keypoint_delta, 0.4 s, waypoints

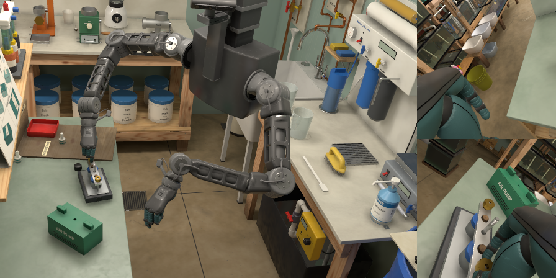R -348 1234 1671, 0 100 1, 13 1 -99, 8, tips 17 31 124, 15 63 125, 7 44 65, -10 42 57. L -50 1154 1233, 0 100 -1, 54 1 84, 16, tips 15 -25 124, 15 -69 126, 7 -43 74, -10 -40 66. Base. Camera 1342, 6 54 84, 99 -12 0

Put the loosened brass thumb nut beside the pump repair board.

R497500500489500487509500513t497512496i501489497m500500498r500501498 L499500500498500496503500504t500500500i500500500m499500500r500500500 B500500500
